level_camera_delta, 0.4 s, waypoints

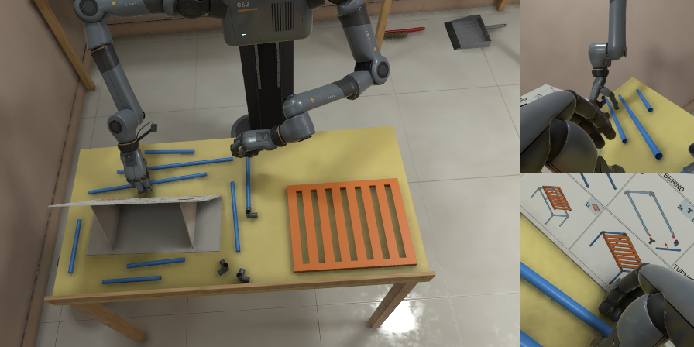R -459 1255 712, 2 100 -1, 15 -1 -99, 29, tips 17 24 123, 26 70 125, 6 70 124, -13 40 67. L -124 1172 764, -42 91 -2, 91 42 4, 32, tips 17 -22 124, 26 -71 125, 6 -70 125, -13 -40 67. Base. Camera 2051, -5 86 50, 100 6 0

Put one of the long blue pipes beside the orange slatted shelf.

R500504501500501500491t500504500i499494499m500496500r500500500 L500500500500500500499t500500500i500500500r500500500 B500500500
